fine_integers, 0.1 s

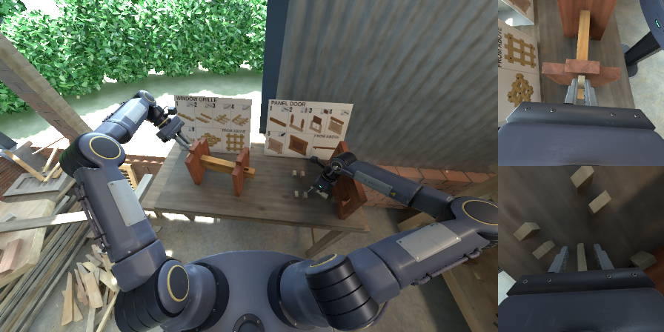R 456 -320 35, 13 15 -98, 76 -65 0, 49. L 581 252 205, -19 -56 -81, -95 33 0, 11. Base. Camera 49 -2 719, 62 -1 -78, -2 -100 0
45591,-32045,3474,-27660,-12708,-2738,4895,58079,25173,20461,14989,-21054,4965,1100,0,0,0

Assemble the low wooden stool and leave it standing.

45594,-32071,3393,-27659,-12711,-2730,1135,57983,25069,18575,14989,-21061,4961,15,-1,-2,0
